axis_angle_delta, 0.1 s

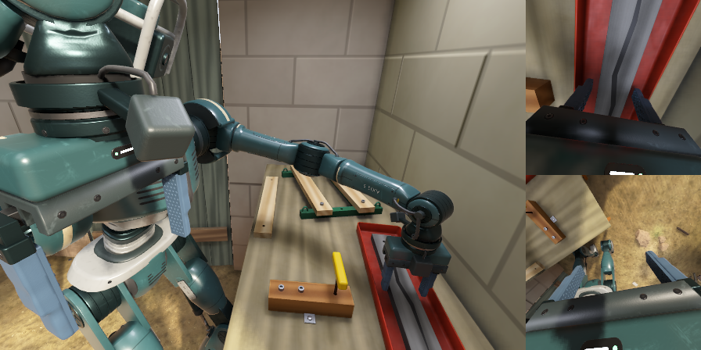R 320 -252 1160, 0 0 -100, 0 -100 0, 110. L 617 149 858, 0 1 -100, 97 23 0, 70. Base. Camera 496 -360 1322, -38 83 -41, 91 42 0

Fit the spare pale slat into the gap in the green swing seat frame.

right position: 0.0 0.0 0.0
left position: -2.1 2.0 1.9; rotation: -0.62 -0.34 0.71 0.7; gripper: 7.8
base: 0.0 0.0 0.0
